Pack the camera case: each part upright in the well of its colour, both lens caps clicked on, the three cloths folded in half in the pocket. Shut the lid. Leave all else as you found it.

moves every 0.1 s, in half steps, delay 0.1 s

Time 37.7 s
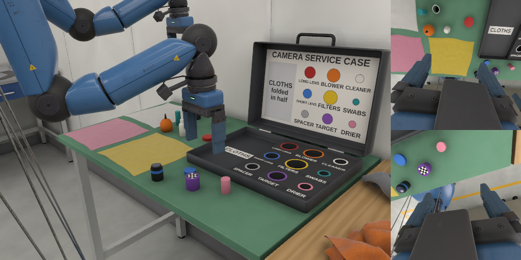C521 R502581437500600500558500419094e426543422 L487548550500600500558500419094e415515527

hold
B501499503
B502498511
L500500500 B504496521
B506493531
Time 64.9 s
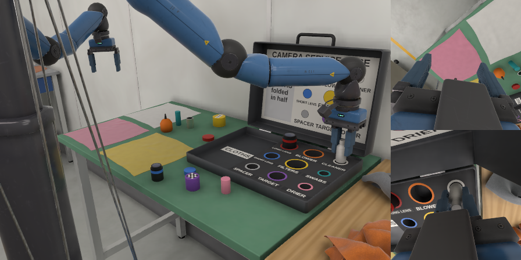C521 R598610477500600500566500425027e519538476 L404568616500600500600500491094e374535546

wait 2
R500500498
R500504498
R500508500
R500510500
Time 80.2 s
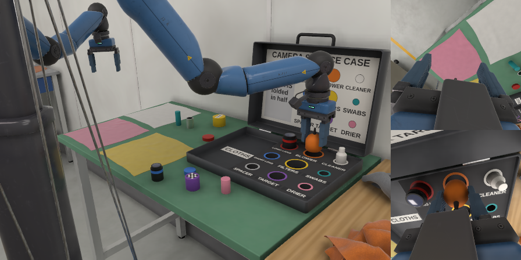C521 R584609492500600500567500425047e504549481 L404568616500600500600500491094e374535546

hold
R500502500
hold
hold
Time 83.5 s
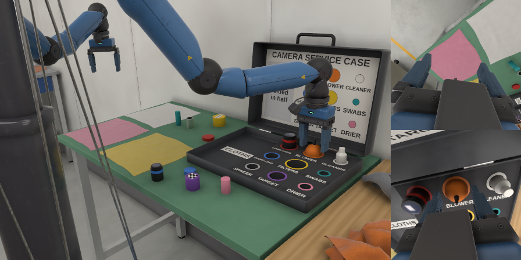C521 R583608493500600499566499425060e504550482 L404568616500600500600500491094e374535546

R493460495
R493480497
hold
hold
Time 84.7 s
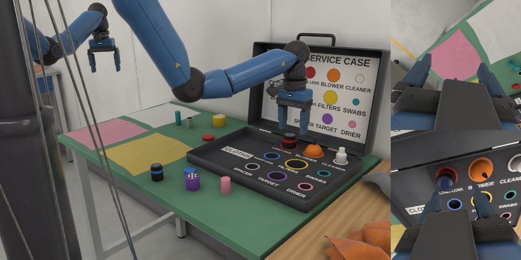C521 R564601507500600499566499425066e489557485 L404568616500600500600500491094e374535546

R433500555
R433500555
R433500555502500502503
R431500556
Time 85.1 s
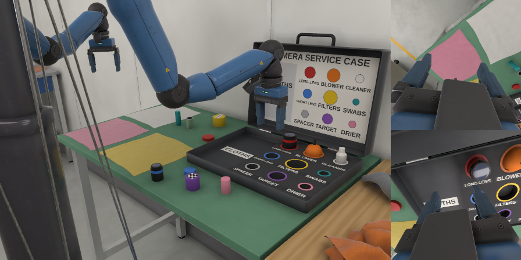C521 R551601517500600499566499425069e479560486 L404568616500600500600500491094e374535546

R433500555
R435502557
R438502560500500500503
R443502566
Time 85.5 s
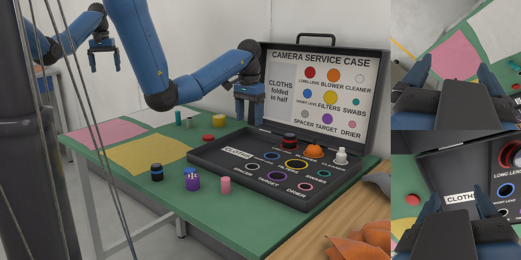C521 R537601530500600500566500425072e472562487 L404568616500600500600500491094e374535546

R448504571
R457506575
R466508578
R473508582
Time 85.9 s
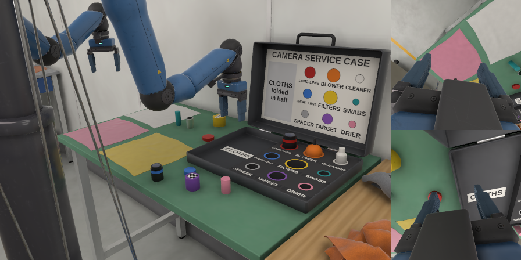C521 R526602546501600499566499425072e471561492 L404568616500600500600500491094e374535546

R477508584
R481510583
R483510585
R483508585
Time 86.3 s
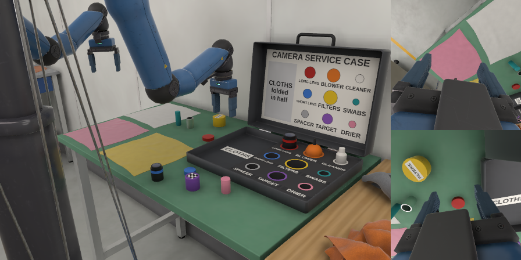C521 R521605564501600499566499425072e475558503 L404568616500600500600500491094e374535546

R483508581
R486508566
R490504547
R496502523
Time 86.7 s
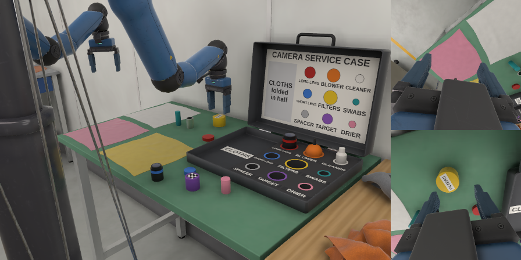C521 R518607581500600499566499425072e477553513 L404568616500600500600500491094e374535546

R499498506
hold
R500500498
R500502500500500500497
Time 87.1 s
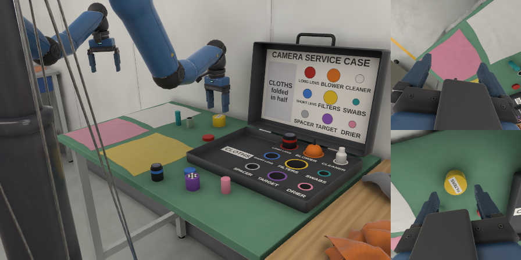C521 R517607582501600500566500425072e477553513 L404568615500600500600500491094e374535546

R502510502
R505520503500498502496
R504534501
R502540502
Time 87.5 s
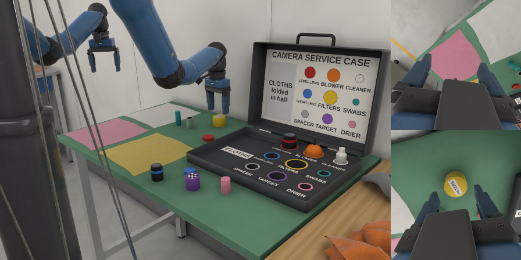C521 R518610583500600500567500426068e478552514 L404568616500600500600500491094e374535546

R500536502
R500524500502500500500
R500512500
hold
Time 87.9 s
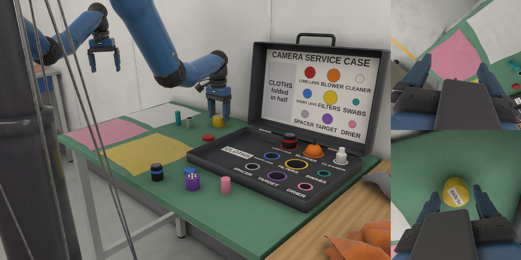C521 R518617583499600500567501426068e478552514 L404568616500600500600500491094e374535546

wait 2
R500500498500500500460
R500500498500500500460
R500500500500500500460
R500498500500500500460
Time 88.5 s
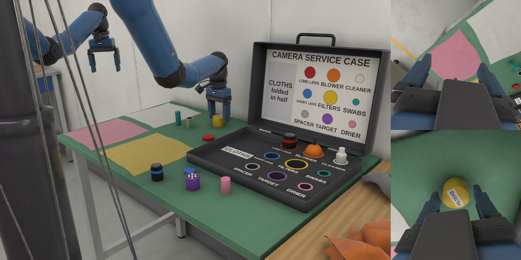C521 R518618583499600500567501426057e478552514 L404568616500600500600500491094e374535546

R500498500500500500460
R500500500500500500490
R500500500500500500490
R500498500500500500490
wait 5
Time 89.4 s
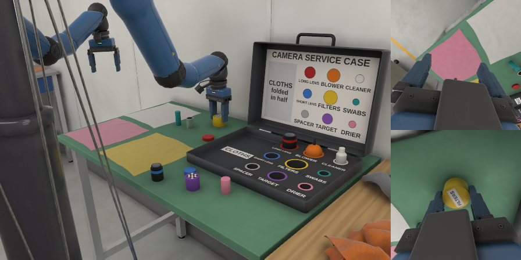C521 R518617583499600500567501426051e478552514 L404568616500600500600500491094e374535546

R497480496
R494460491
R490448469500502498500
R490448445
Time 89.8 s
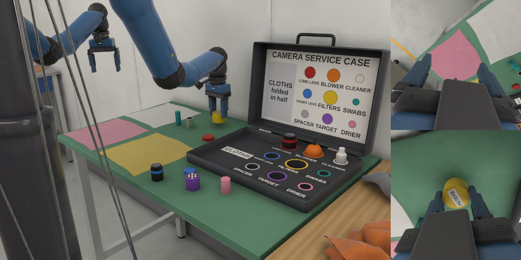C521 R517610580500600501566500425051e476554511 L404568616500600500600500491094e374535546

R490464425
R490484412
R491494408
R493498408
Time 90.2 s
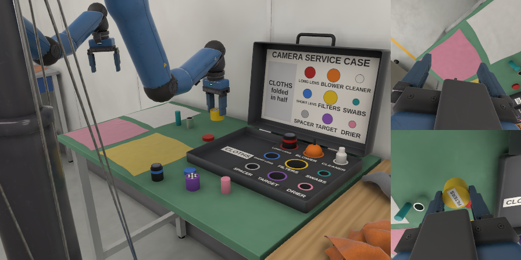C521 R515605562501600501566500425051e470560497 L404568615500600500600500491094e374535546

R497500407
R501500406
R511500408
R522500412
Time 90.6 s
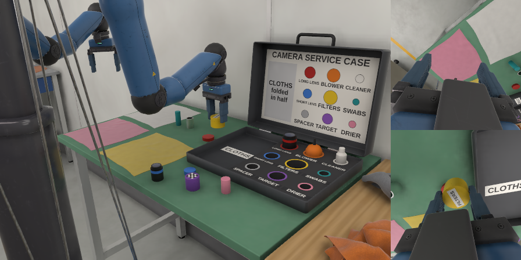C521 R516605542500600501566500425051e463563484 L404568616500600500600500491094e374535546

R535500416
R546500422
R555500425
R558500428
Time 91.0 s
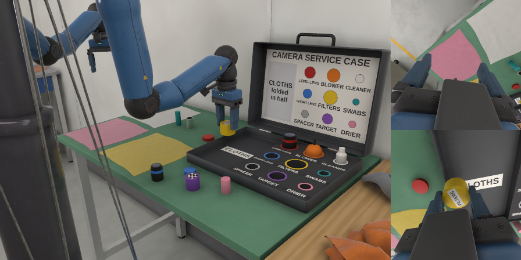C521 R525605524500600501566501425051e462564479 L404568616500600500600500491094e374535546

R560500430
R560500430
R560500428
R560500428
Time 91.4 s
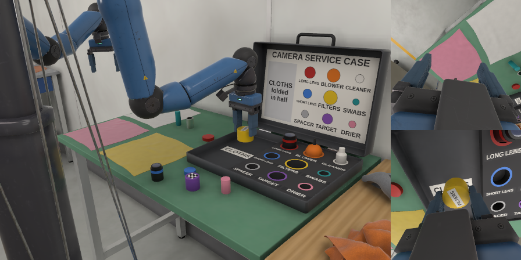C521 R538605509500600501566501425051e466564479 L404568616500600500600500491094e374535546

R560500430
R560502430
R560500428
R560498430
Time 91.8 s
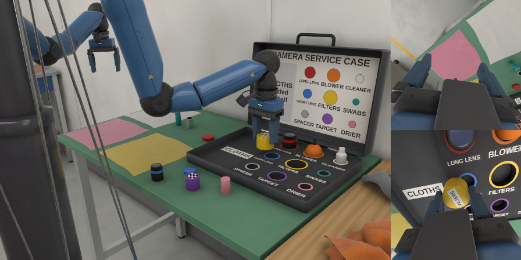C521 R551605493500600501566501425051e474562478 L404568616500600500600500491094e374535546

R560500430
R557500432
R547500444
R533498459
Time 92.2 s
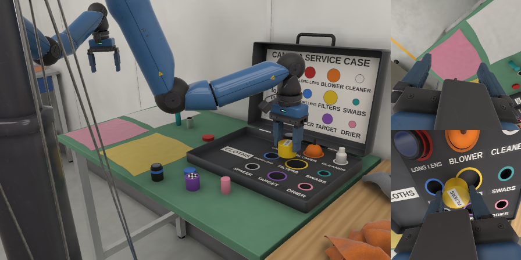C521 R563606479500600501566501425051e484559476 L404568615500600500600500491094e374535546

R516498479
hold
hold
hold
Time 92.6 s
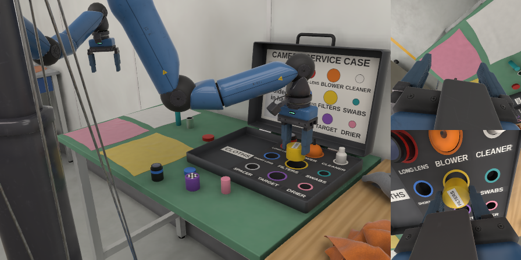C521 R565605476500600500566500425051e486559475 L404568616500600500600500491094e374535546

R500504500
R502510502
R504516501
R506518501498498500500
